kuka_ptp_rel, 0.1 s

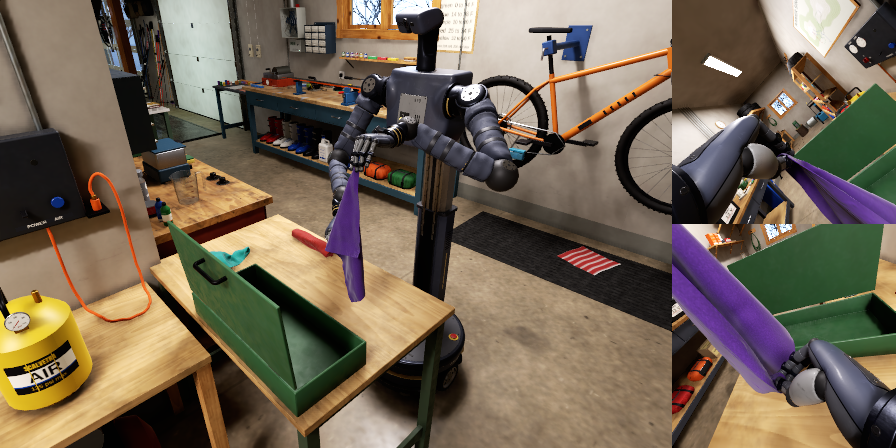R joints 29 14 -59 82 8 -30 97, 556 94 213, 10 81 -58, 98 -17 -7, 0, tips 18 46 121, 19 60 126, 4 54 124, -13 51 122, -27 54 109. L joints 49 45 -49 128 2 -74 54, 590 171 529, 68 6 -73, -73 13 -67, 0, tips 15 -42 124, 22 -53 126, 3 -48 124, -13 -47 122, -28 -49 110. Torso joints 936. Base. Camera 1371 953 926, -59 -66 -46, -74 68 -2

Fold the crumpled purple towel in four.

R: PTP_REL {A1 0.06, A2 -0.07, A3 -0.01, A4 -0.13, A5 0.03, A6 0.04, A7 -0.02}
L: PTP_REL {A1 0.01, A2 -0.09, A3 -0.03, A4 -0.01, A5 -0.05, A6 -0.06, A7 -0.02}
